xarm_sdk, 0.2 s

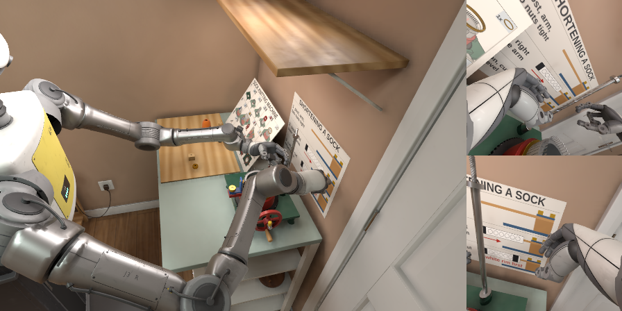R 833 -178 231, 39 30 -87, 91 -26 31, 32, tips 15 27 135, 26 75 136, 7 75 135, -11 44 71. L 825 1 188, 7 -100 0, -100 -7 5, 30, tips 15 -28 134, 26 -74 136, 7 -74 135, -11 -43 71. Base. Camera 345 -651 898, 30 69 -66, 93 -37 4
right.set_servo_cartesian([833.3, -178.5, 231.0, 160.3, -22.4, 81.6])
right.set_gripper_position(261)
right.move_thumb(14.6, 26.6, 134.6)
right.move_index(25.7, 74.6, 135.7)
right.move_middle(7.1, 74.7, 135.1)
right.move_ring(-10.6, 43.6, 71.4)
left.set_servo_cartesian([825.2, 0.9, 188.4, 88.4, -86.9, 5.4])
left.set_gripper_position(242)
left.move_thumb(14.9, -28.0, 133.9)
left.move_index(25.9, -73.9, 135.8)
left.move_middle(6.9, -73.6, 135.3)
left.move_ring(-10.8, -43.4, 71.2)
base.move(0.0, 0.0, 0.0)

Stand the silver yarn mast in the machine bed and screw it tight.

right.set_servo_cartesian([832.7, -168.3, 291.4, 161.0, -20.2, 85.3])
right.set_gripper_position(265)
right.move_thumb(14.3, 26.3, 134.6)
right.move_index(25.7, 74.9, 135.6)
right.move_middle(7.1, 75.0, 135.1)
right.move_ring(-10.6, 43.9, 71.0)
left.set_servo_cartesian([825.4, 0.9, 188.2, 88.8, -86.9, 5.0])
left.move_thumb(15.2, -28.1, 133.9)
left.move_index(25.9, -73.8, 136.0)
left.move_middle(6.9, -74.1, 135.8)
left.move_ring(-10.8, -43.6, 71.1)
